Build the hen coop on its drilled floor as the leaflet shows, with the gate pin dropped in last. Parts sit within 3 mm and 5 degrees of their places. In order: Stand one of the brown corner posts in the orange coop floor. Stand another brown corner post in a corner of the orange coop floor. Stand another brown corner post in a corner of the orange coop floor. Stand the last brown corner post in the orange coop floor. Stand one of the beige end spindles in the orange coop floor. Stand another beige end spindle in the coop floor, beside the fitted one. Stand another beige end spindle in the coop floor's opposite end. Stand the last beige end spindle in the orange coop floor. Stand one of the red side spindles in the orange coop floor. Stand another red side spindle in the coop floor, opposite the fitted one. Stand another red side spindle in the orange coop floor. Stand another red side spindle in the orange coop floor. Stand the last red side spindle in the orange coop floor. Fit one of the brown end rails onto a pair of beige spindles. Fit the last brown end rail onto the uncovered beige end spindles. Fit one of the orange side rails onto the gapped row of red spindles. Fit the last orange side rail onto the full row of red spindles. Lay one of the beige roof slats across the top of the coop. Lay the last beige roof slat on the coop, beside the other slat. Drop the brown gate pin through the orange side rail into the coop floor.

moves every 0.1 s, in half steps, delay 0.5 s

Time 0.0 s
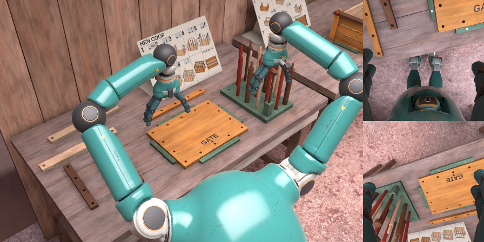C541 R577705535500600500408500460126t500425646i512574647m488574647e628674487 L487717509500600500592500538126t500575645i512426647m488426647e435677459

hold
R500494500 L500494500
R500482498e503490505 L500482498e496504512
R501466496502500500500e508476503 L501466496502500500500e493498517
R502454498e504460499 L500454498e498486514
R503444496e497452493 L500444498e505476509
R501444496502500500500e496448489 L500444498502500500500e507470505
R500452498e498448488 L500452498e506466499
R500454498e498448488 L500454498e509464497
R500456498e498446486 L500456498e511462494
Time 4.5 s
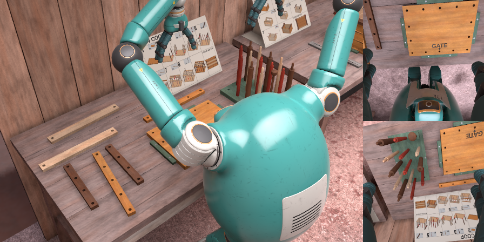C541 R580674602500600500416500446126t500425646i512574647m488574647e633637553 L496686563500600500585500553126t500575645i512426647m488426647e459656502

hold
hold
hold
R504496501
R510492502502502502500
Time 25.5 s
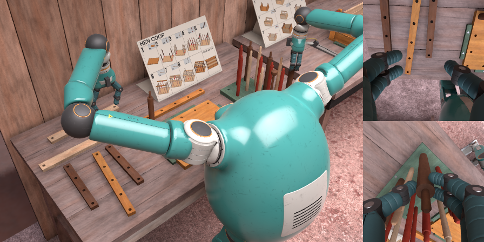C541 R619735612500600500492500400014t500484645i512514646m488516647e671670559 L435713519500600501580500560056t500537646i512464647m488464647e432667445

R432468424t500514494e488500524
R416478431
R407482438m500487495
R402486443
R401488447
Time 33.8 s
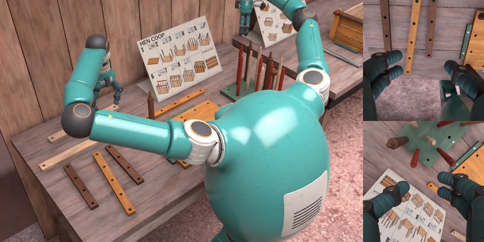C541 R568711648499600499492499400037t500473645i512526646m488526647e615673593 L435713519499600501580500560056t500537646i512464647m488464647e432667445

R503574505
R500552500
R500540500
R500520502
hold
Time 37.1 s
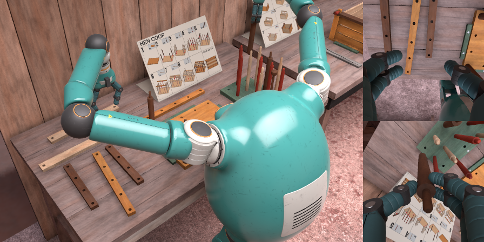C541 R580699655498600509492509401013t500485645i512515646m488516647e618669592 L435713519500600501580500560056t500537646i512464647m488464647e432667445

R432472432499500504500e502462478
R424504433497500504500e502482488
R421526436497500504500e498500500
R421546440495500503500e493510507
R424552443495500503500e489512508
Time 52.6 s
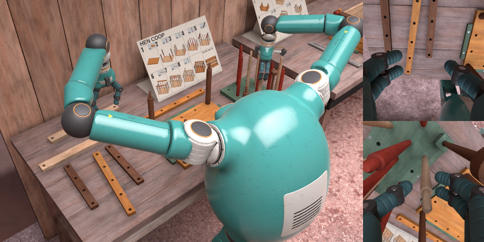C541 R585743605499600500492500400029t500477646i512523647m488523647e655674578 L435713519499600500580500560056t500537646i512464647m488464647e432667445

Rt500505500i500494500m500494500
Rt500505500i500495500m500494500
Rt500503499i500497499m500497499
Rt500508497i500494497m500493497
R500498498t500512494i500490495m500490495
R500484498t500511495i500492496m500492496
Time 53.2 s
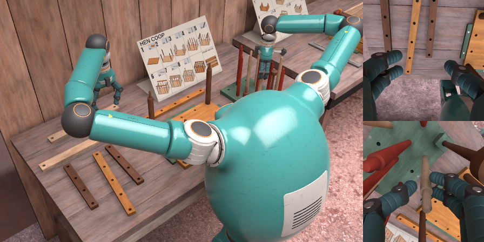C541 R585742605499600500492500400014t500484646i512515647m488515647e655674578 L435713519499600500580500560056t500537646i512464647m488464647e432667445

R498466500m500492497
R488450496t500511495i500492497m500491497
R476442488t500512495i500491497
R449442475
R425446465
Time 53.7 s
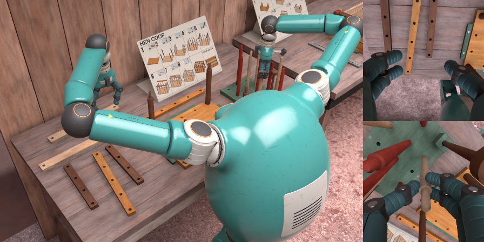C541 R585742605499600500492500400005t500488645i512510646m488510646e655674578 L435713519499600500580500560056t500537646i512464647m488464647e432667445

R412454455e429480535
R409462448498500500500t500510496i500492497
R408472442
R409482438498500500500t500509496m500492497
R412490433i500493497e413486522
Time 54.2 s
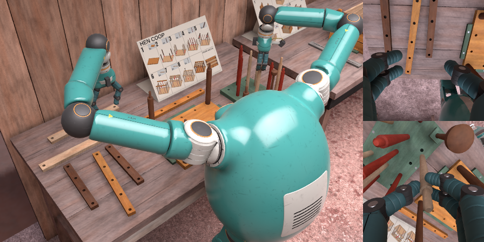C541 R580730602499600500492500400004t500489644i512510646m488510646e651672579 L435713519499600500580500560056t500537646i512464647m488464647e432667445

R412496431496500501500t500508496m500493497e412484516
R414500429i500493498e409486509
R414502429e406490507
R414502429498500502500e403490498
R414508429t500509496i500493497e399498495
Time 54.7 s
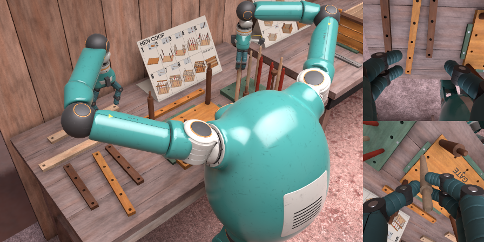C541 R556720588500600500492500400004t500489645i512510646m488510646e630667588 L435713519499600500580500560056t500537646i512464647m488464647e432667445

R414504429e401492486
R414512429498500502500e400498479
R414512431e403500474
R412512433e404502466
R414522433498500502500e403508462
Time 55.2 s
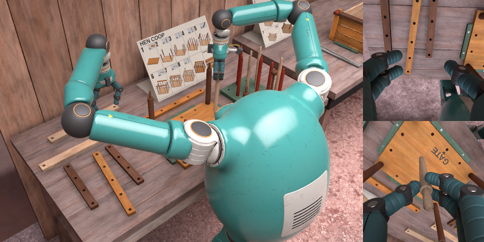C541 R533721569500600497492497400004t500488645i512510646m488510646e605664591 L435713519500600500580501560056t500537646i512464647m488464647e432667445

R415524435e410510457
R426540443e419520460
R439548453
R464548474
R486538489
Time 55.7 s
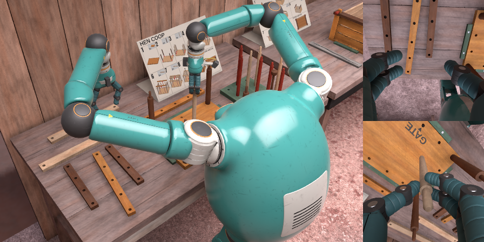C541 R509723550500600496492496400004t500489645i512510646m488510646e577663584 L435713519499600500580500560056t500537646i512464647m488464647e432667445

R496522499
hold
hold
hold
R504508501
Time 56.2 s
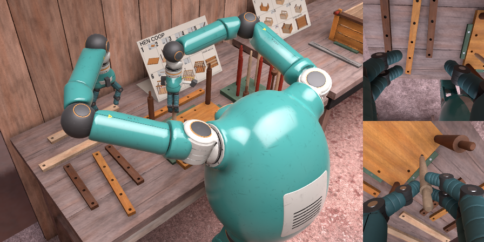C541 R492734536500600496492496400004t500489645i512510646m488510646e558669575 L435713519500600500580500560056t500537646i512464647m488464647e432667445

R504514501
R504516501
R500514498
R498516500
R496518499500498498500
R496518499
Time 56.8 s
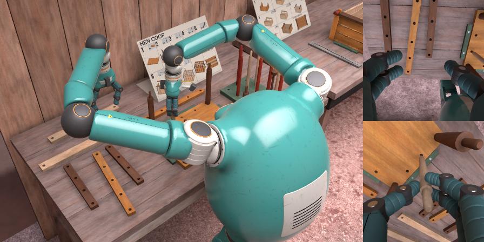C541 R491737536499600496492496400004t500489645i512510646m488510646e557671575 L435713519499600500580500560056t500537646i512464647m488464647e432667445

R496516501500500498500
R498510502
hold
R500504500
hold
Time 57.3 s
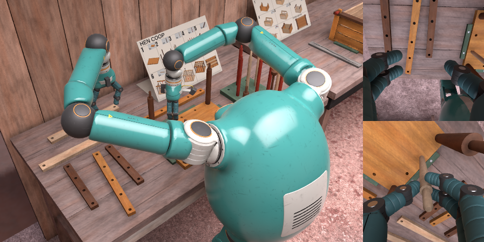C541 R492742536500600496492496400004t500489645i512510646m488510646e556673575 L435713519499600500580500560056t500537646i512464647m488464647e432667445

Rt500507497i500495498m500494498
R500502500t500502499i500498499m500498499
R500500500t500499500i500501500m500501500
Rt500498500i500502500m500502500
R500496500t500497500i500503500m500503500
R500482500t500496500i500504500m500504500e501486496
R500464500t500489500i500512500m500512500e505476495
R502438500t500491500i500510500e509464493
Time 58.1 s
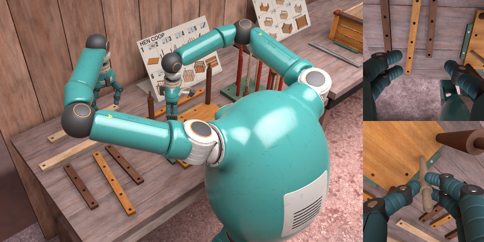C541 R491743536500600496492496400006t500488645i512510646m488510646e556675575 L435713519500600500580500560056t500537646i512464647m488464647e432667445

R504414503m500507500e511456492
R507400509e517452493
R512398516e521452493
R520404528t500500501e529456499
R528414539
R536440555
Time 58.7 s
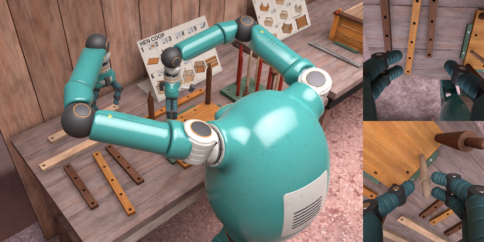C541 R491736536500600496492496400025t500478645i512520646m488520646e557670574 L435713519499600500580500560056t500537646i512464647m488464647e432667445

R543468568502500498500
R554490580
R559498585e570504540
R563502587e575504537
R565504586502500500500e576510533
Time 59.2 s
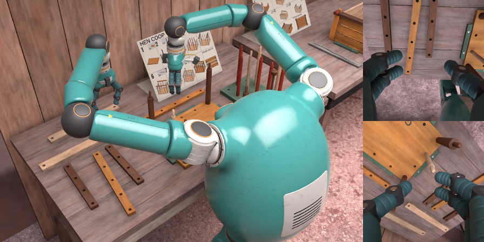C541 R495710542500600496492496400030t500476645i512523646m488522646e564658574 L435713519499600500580500560056t500537646i512464647m488464647e432667445

R565504586e574512529
R563508585e571514524
R563512585e567518521
R565506586502500498500e566514515
R565508584e563514510
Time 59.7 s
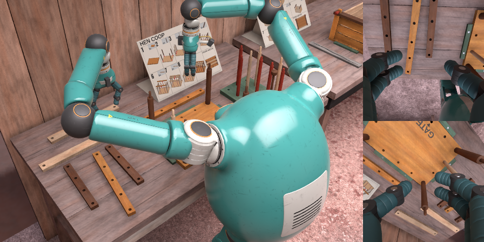C541 R509706563501600497492497400030t500476646i512523646m488522646e581658583 L435713519500600500580500560056t500537646i512464647m488464647e432667445

R565510584502502500500e561514508
R567508582
R567512582502500500500
R567510582
R570510579
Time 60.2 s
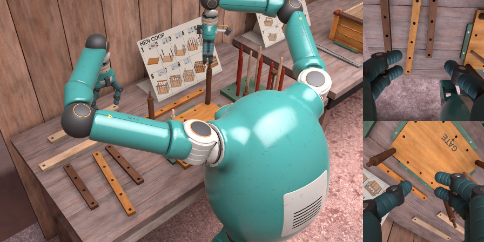C541 R527708587500600498492498400030t500476646i512523646m488522646e600662590 L435713519500600500580500560056t500537646i512464647m488464647e432667445

R572512577502500498500e543508495
R575514575e539506494
R577516572e541510495
R578526568e541516495
R575536563502500500500
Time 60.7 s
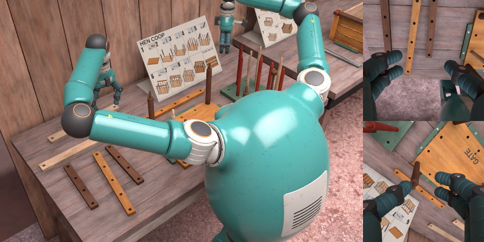C541 R544710609499600499492499400030t500476646i512523646m488522646e616667591 L435713519500600500580500560056t500537646i512464647m488464647e432667445

R570548554
R554574541
R536586528
R518584515
R507570505
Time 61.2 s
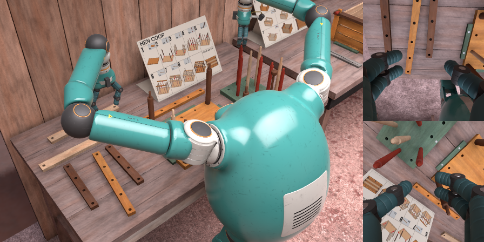C541 R565715629500600499492499400030t500476646i512523646m488522646e627670590 L435713519500600500580500560056t500537646i512464647m488464647e432667445

R502552500
R500538500e500506502
R500520500
R498506500
hold
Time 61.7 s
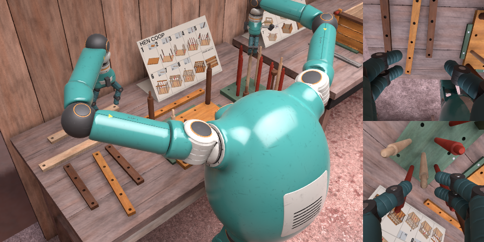C541 R577734639500600500492500400030t500476646i512523646m488522646e634678590 L435713519500600500580500560056t500537646i512464647m488464647e432667445

hold
Rt500505500i500496500m500495500
hold
Rt500506500i500496500
Rt500506500i500496500m500495500
Rt500505500i500496500m500495500
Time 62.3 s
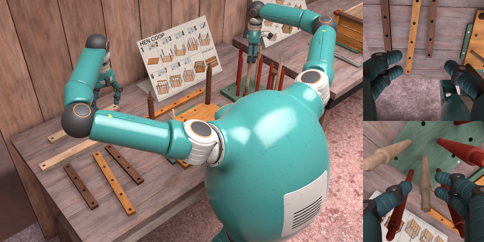C541 R577742639499600500492500400030t500476646i512523646m488522646e635680590 L435713519499600500580500560056t500537646i512464647m488464647e432667445

Rt500506500i500496500m500495500
Rt500505500i500496500m500495500
Ri500496500m500495500
Ri500496500
Rt500504498i500498499m500498499
Rt500509496i500495498m500496498
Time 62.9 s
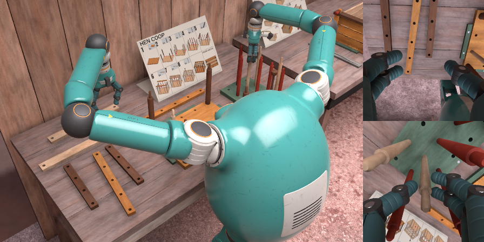C541 R577743639499600500492500400015t500484646i512517646m488516647e635680590 L435713519499600500580500560056t500537646i512464647m488464647e432667445

Rt500513494i500493497m500493497
Rt500511495
Ri500492497
hold
Rt500509496
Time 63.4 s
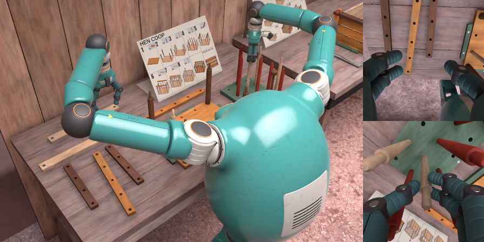C541 R577742639499600500492500400007t500488646i512514647m488511647e635680590 L435713519499600500580500560056t500537646i512464647m488464647e432667445

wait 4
R502492500
R502476500
R500454498
R499432496
R497420483
R494422463
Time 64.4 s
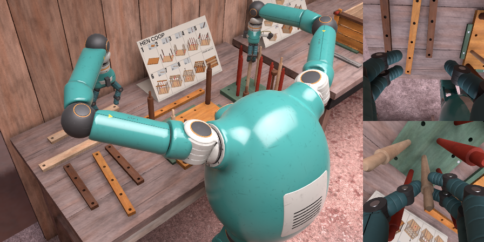C541 R577743639499600500492500400004t500490645i512514646m488510646e635680590 L435713519499600500580500560056t500537646i512464647m488464647e432667445

R490438440
R489460417498500500500
R481478406e525480482
R470492402e514484488
R455498405498500500500e496488497
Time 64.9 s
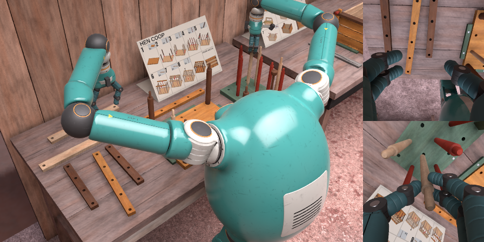C541 R577729637499600500492500400004t500490645i512514646m488510646e635676589 L435713519499600500580500560056t500537646i512464647m488464647e432667445

R441502413e476492508
R430498421e457490515
R423502424496500499500t500508497e440492520
R418500430e432494521
R413496435e424490518
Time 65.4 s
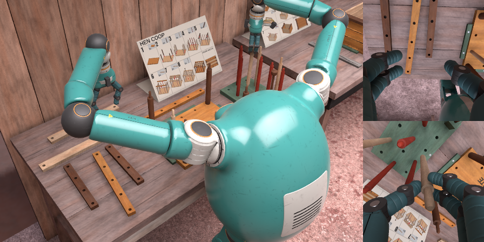C541 R573719616500600501492501400004t500490645i512514646m488510646e641670585 L435713519499600500580500560056t500537646i512464647m488464647e432667445

R411500439e418490515
R410500443498500502500e411492510
R410500445e408494505
R410504445498500500500e405494500
R410506445498500500500e404496494
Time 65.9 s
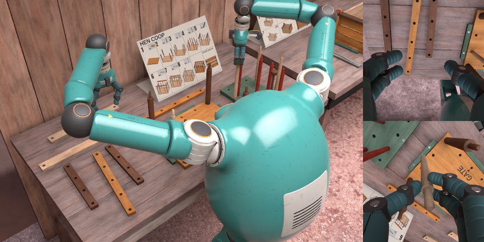C541 R554719594500600499492499400004t500490645i512514646m488510646e629668589 L435713519499600500580500560056t500537646i512464647m488464647e432667445

R408504446t500507497m500495498e405498488
R408506446e406500480
R409512448498500502500e405504476
R407510450e408502469
R407518450
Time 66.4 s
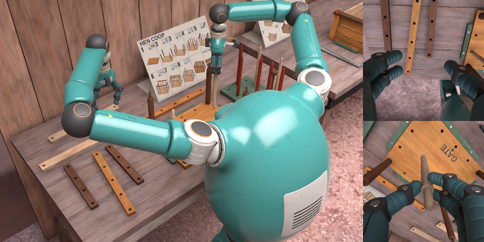C541 R531719578501600498492498400004t500490645i512514646m488510646e604666591 L435713519499600500580500560056t500537646i512464647m488464647e432667445

R409520452
R408524454
R416536458500500500500
R429548464e434526457
R451552476e456524470
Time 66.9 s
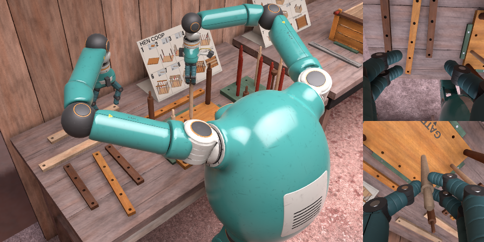C541 R506721564500600496492496400005t500490645i512514646m488510646e578666585 L435713519499600500580500560056t500537646i512464647m488464647e432667445

R476542488500500502500
R492528497
hold
hold
hold
